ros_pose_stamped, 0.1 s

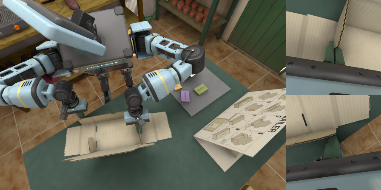R 405 -162 28, 24 0 -97, -5 -100 -1, 0. L 541 122 18, 45 -3 -89, -5 -100 0, 2. Base. Camera 748 141 734, -49 5 -87, 21 98 -7
right_pose: {position: {x: 0.4050, y: -0.1618, z: 0.0276}, orientation: {x: -0.992, y: 0.027, z: -0.119, w: 0.001}}
right_gripper: {position: 0.0000}
left_pose: {position: {x: 0.5407, y: 0.1218, z: 0.0182}, orientation: {x: 0.973, y: -0.024, z: 0.229, w: 0.008}}
left_gripper: {position: 0.0022}
base: {forward: 0.0000, left: 0.0000, turn_left: 0.000}

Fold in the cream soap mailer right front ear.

right_pose: {position: {x: 0.4353, y: -0.1669, z: 0.0276}, orientation: {x: -0.993, y: 0.026, z: -0.114, w: 0.027}}
left_pose: {position: {x: 0.5430, y: 0.1225, z: 0.0012}, orientation: {x: 0.973, y: -0.023, z: 0.228, w: 0.006}}
left_gripper: {position: 0.0000}
base: {forward: 0.0000, left: 0.0001, turn_left: 0.000}
